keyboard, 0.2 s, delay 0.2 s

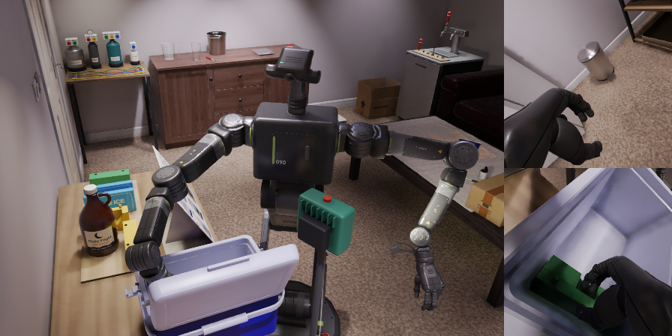R -244 941 863, -28 96 -9, 88 29 38, 25, tips 15 27 124, 24 67 125, 6 67 125, -10 42 57, -22 42 51. L 587 1104 1039, 0 100 0, -18 0 98, 40, tips 15 -19 125, 24 -74 125, 7 -75 125, -10 -40 66, -22 -39 59. Base. Camera 1817, 0 49 87, 100 0 0

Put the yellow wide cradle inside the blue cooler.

R> d4 r27 w1 z2 thumb 0 -2 0 index 0 1 0 middle 0 1 0 ring 0 0 4 little 0 -1 4 L> x1
